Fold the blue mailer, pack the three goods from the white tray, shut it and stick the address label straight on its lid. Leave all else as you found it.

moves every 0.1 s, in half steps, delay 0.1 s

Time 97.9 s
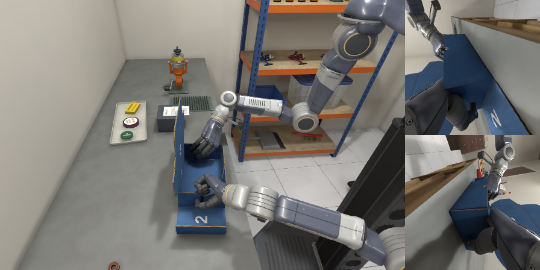C538 R495650408435575485507486401005t513532625i521552624m504552624r488553622l472555610e596623432 L491649357419558497505501400000t515466607i520452607m507454562r490458556l478458551e600621300

R494552499501496507500t504526491
R494552498501496507500
R494552498501498507500t504525491i499493497
R494552498504500506500
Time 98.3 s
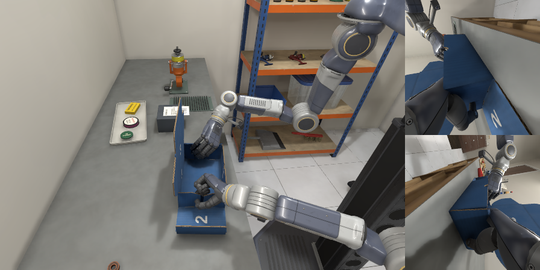C538 R495650409435575487506488401004t513533625i521552624m504553624r488553622l472555609e596623432 L491649358418558497504501400000t515466607i520452607m507454562r490458556l478458551e600621300

R495552496506500507500l501498499
hold
hold
hold
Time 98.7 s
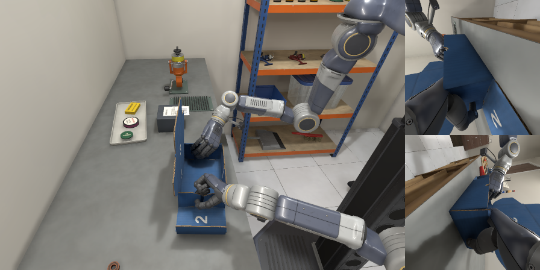C538 R495650409435576490504491401004t513534625i520553624m504553624r488554622l472555609e597623432 L491649358418558497504501400000t515466607i520452607m507454562r490458556l478458551e600621300

hold
L493504501500500500500
hold
hold
L493506501
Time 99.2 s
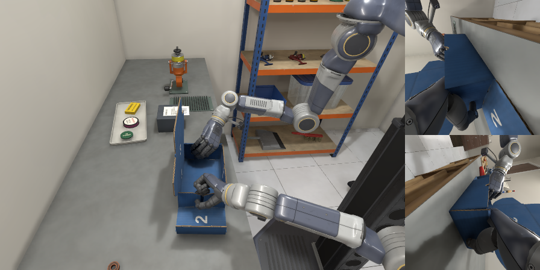C538 R495650409435576490504491401004t513534625i520553624m504553624r488554622l472555609e597623432 L491649357419559496505500400000t516466607i520452607m507454562r490458556l478458551e600622301

L495504502500500500500
hold
hold
hold
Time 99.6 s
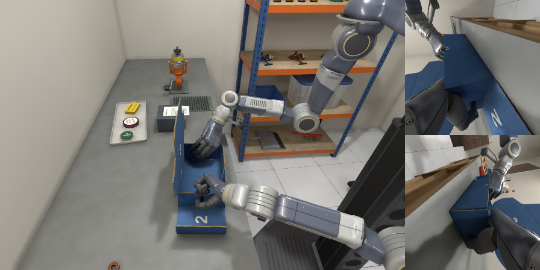C538 R495650409435576490504491401004t513534625i520553624m504553624r488554622l472555609e597623432 L491649357419559496505500400000t516466607i520452607m507454562r490458556l478458551e600621300

hold
Lt501493496i501505496
Lt499500500i500501500m500500501
Lt500502500i500499501m500500501
Lt500503500i499497501m500500501
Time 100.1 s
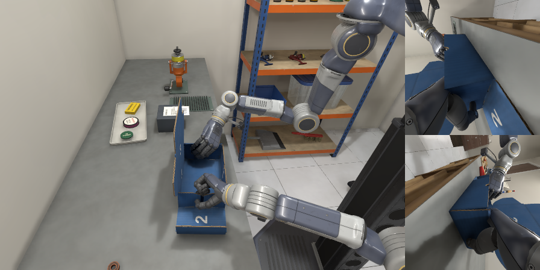C538 R495650409435576490504491401004t513534625i520553624m504553624r488554622l472555609e597623432 L491649357419558496505500400000t515466608i520451608m507454562r490458556l478458551e600621300

Lt500504500i499496500m500500499
Lt501507499i498489500m500500502r500501502l500501501
Lt501514499i498481500m500503505r500503503l501502505
Lt499518500i498480499m500501505r500501506l500501503
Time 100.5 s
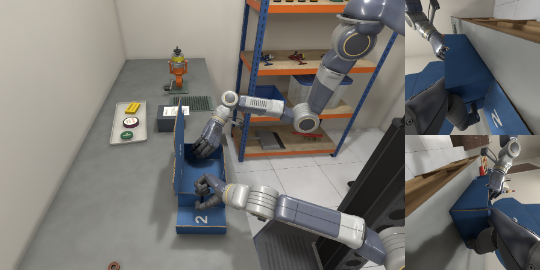C538 R495650409435576490504491401004t513534625i520553624m504553624r488554622l472555609e597623432 L491649357419558496505500400010t516473607i518443608m507455564r490459557l478459552e600621300

Lt499515500m500500506r500501504l501501505
Lt499511499m500500506l500501504
Lm500501505r500500502
Lt501503498m499501503r500500502l500500502
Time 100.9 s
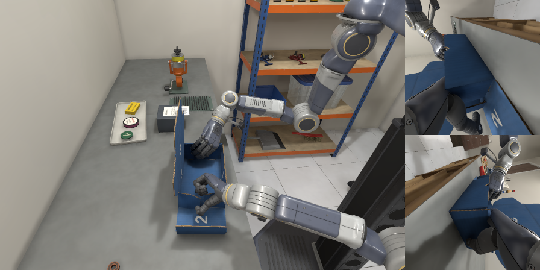C538 R495650409435576490504491401004t513534625i520553624m504553624r488554622l472555609e597623432 L492649357419558496505500400034t515490608i517426607m507456572r490460562l478460558e600621300

Lt501500498r500500502
Lt501499498m500500502r500500502l501500501
Lt501499498r500500502
Lt501499498
Lt500499498
Lt500499499
hold
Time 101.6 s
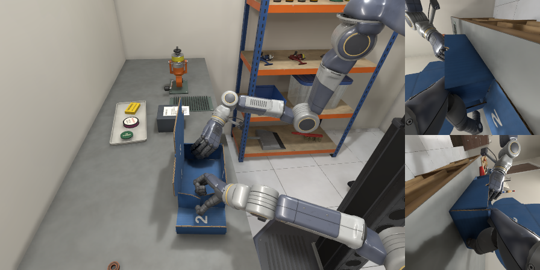C538 R495650409435576490504491401004t513534625i520553624m504553624r488554622l472555609e597623432 L492649357419558497505500400030t516487608i517426607m506456575r490460566l479461559e600621300

Lt500500499
hold
Lt500500499
hold
Lm499500500
Lt499500500
hold
Lm501500500
hold
hold
Lt501500501
hold
hold
hold
Lm499500499
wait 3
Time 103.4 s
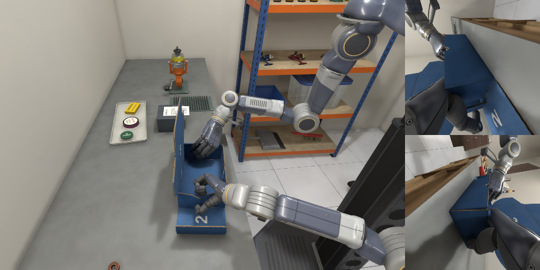C538 R495650409435576490504491401004t513534625i520553624m504553624r488554622l472555609e597623432 L492649357419558497505500400029t515485608i517426607m506456574r490460566l479461559e600621300

hold
hold
Lt499499500m501500500
hold
hold
hold
hold
Lt500501500
hold
Lt501501500
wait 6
Lt500499500
hold
hold
L496486500500504496500
L501452503501504483500
L505434493502502470500t500500499
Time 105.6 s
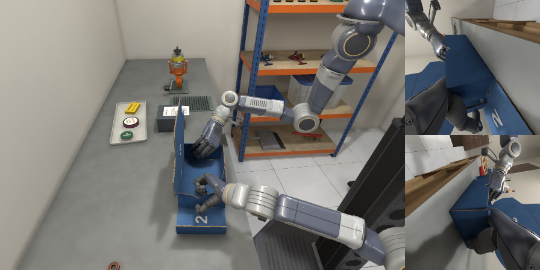C538 R495650409435576490504491401004t513534625i520553624m504553624r488554622l472555609e597623432 L492648357420560498503500400029t516485608i517426607m507456574r490460566l479461559e599621299

L505442472500502463500t500498498
L503460451503504462500t500496498
L505482437506504461500
L507494427506504461500t501498500
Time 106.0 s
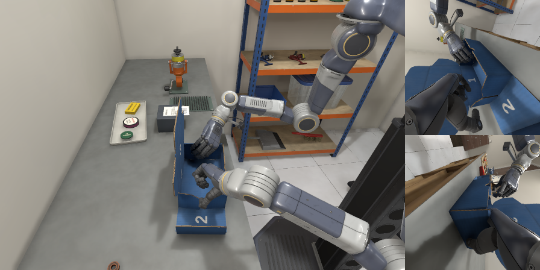C538 R495650409435576490504491401004t513534625i520553624m504553624r488554622l472555609e597623432 L495635351437578500501501400027t516483607i517426607m507456574r490460566l479461559e588616290

L506498424505504463500t500499500
L504500424505504463500
L504500424505504463500
L502500444504504471500
